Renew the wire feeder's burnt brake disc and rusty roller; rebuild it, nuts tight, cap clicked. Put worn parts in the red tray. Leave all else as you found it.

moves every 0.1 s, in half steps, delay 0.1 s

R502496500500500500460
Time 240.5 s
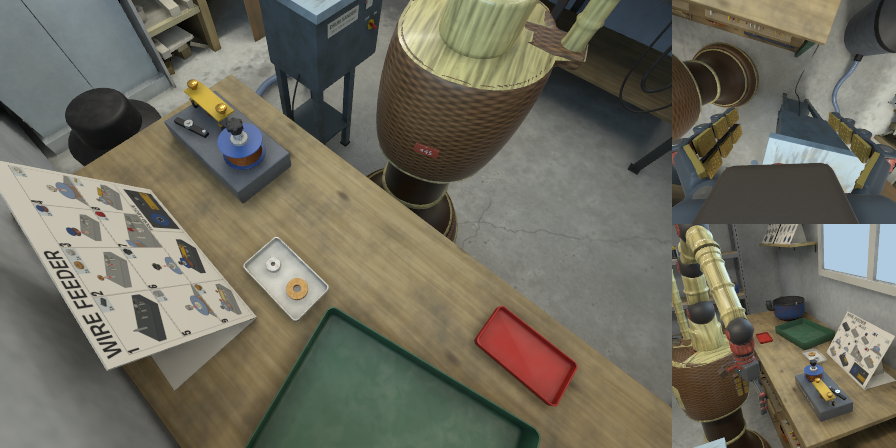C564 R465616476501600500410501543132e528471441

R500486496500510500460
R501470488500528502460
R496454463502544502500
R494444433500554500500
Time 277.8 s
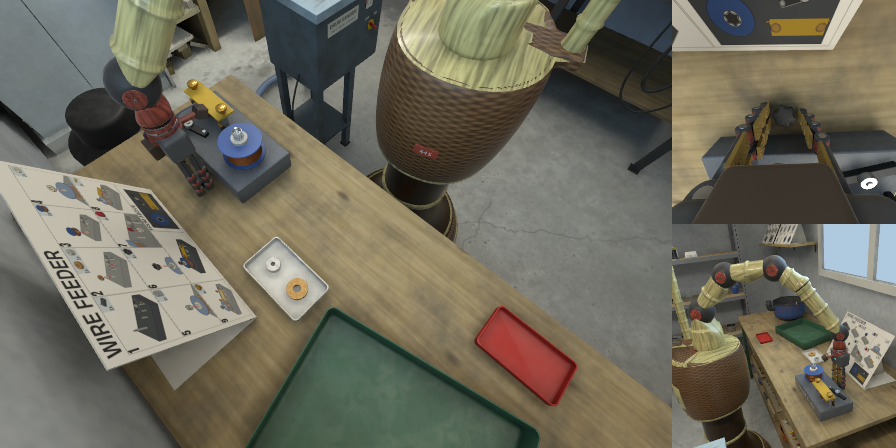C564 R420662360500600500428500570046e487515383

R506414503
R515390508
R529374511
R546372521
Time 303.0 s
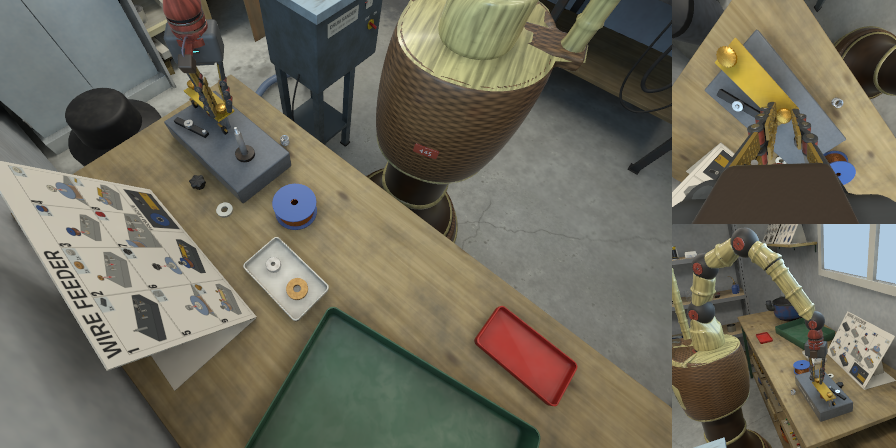C564 R437636394500600500599500512023e504487404

hold
hold
R502496500500454500500
R502496500500406500500
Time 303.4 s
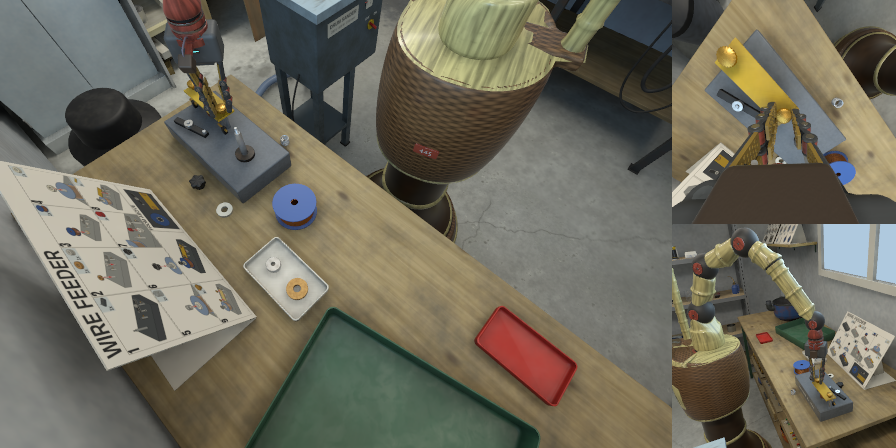C564 R437636394500600500599500513022e504487404

R502496500500380500500
R502496500502378500500
R502496500502378500500
R502496500502378500500
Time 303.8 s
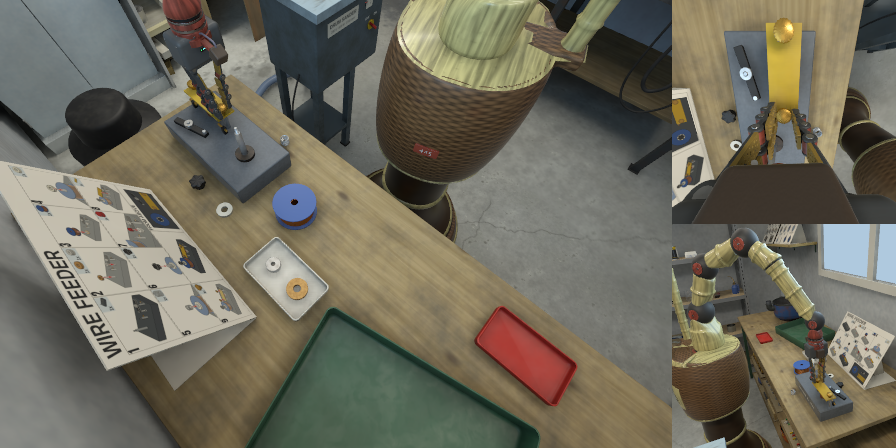C564 R437636394500600500558500582022e504487404

R502496500502378500500
R502496500502378500500
R502496500502378500500
R502496500502378500500
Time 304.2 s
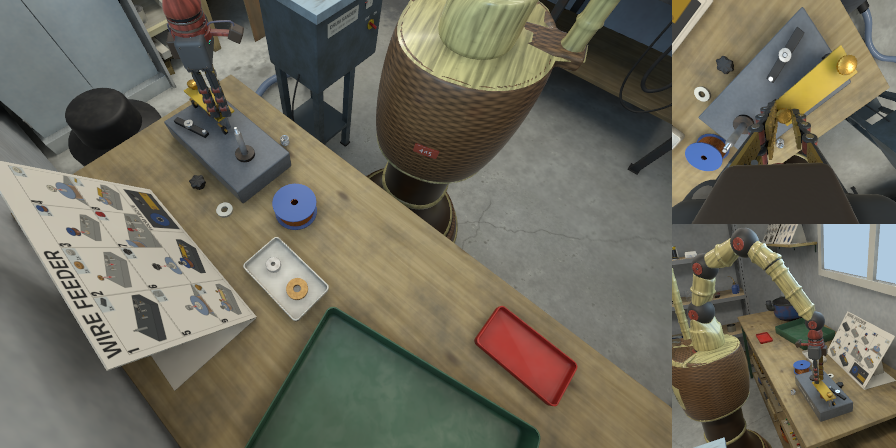C564 R436636394500600499477501597022e504487404

R502496500502378500500
R502496500502378502500
R502496500502378502500
R502496500502378502500
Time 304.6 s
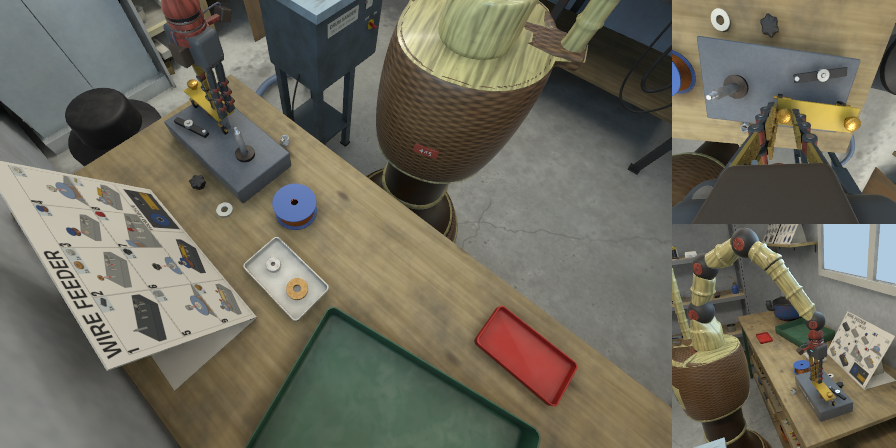C564 R436636394501600499412501547022e503487404

R502496500502378502500
R502496500502378502500
R502496500502378502500
R502496500502378502500
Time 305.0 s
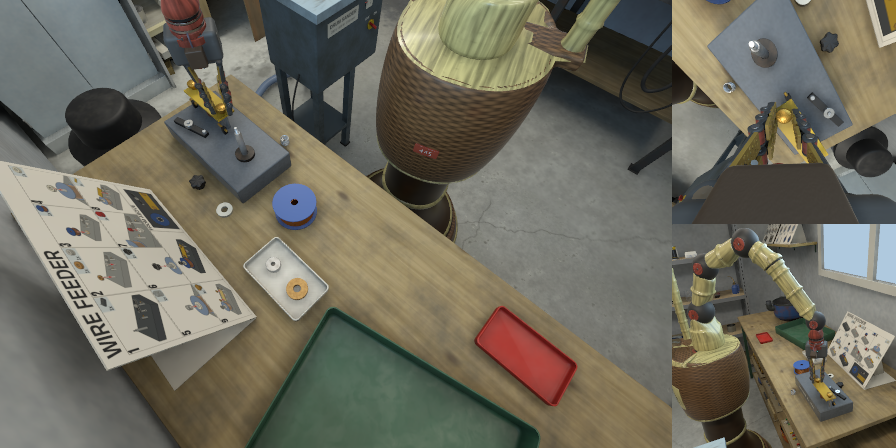C564 R436636394501600500406501465022e503487404

R502496500500378502500
R502496500500386502511
R502496500500420502500
R502496500500460502500
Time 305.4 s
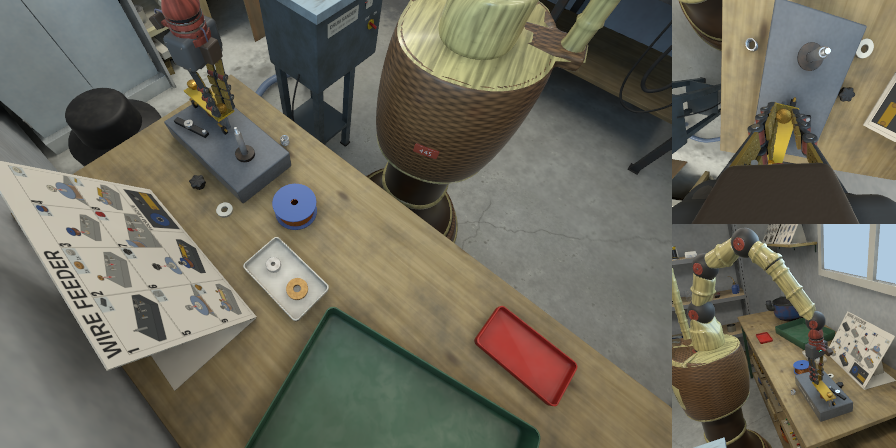C564 R436636394500600500461500408022e504487404

hold
hold
hold
hold
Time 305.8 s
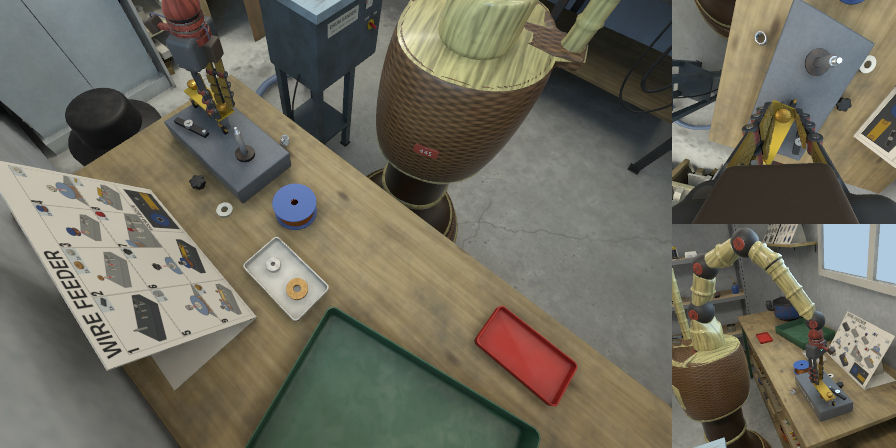C564 R436636394500600500470500405033e504487404

hold
hold
R504498500500548500500
R504498500498598500500
R502496500498626500500
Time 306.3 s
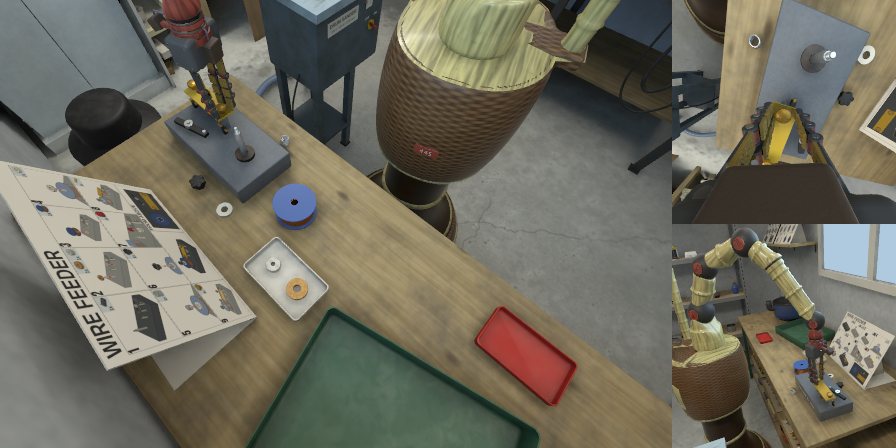C564 R437636394500600500451500413033e504487404

R502496502498628500500
R502496502500628500500
R504498502500628500500
R502496502500626500500
